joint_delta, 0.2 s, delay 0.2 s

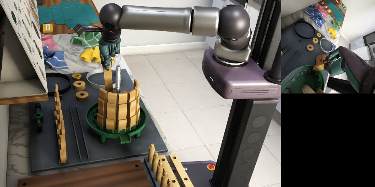R joints -60 64 -81 81 32 78 70, 558 74 217, -8 9 -99, 8 -99 -9, 3, tips 15 36 124, 23 54 125, 3 53 125, -10 40 61, -20 38 55. Torso joints 753. Base. Camera 630 1134 791, -16 -83 -54, -99 14 7

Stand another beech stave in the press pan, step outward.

R496501467521557694748497t503526489i497486494m503489493r500500501l500500499 T499 B500500500
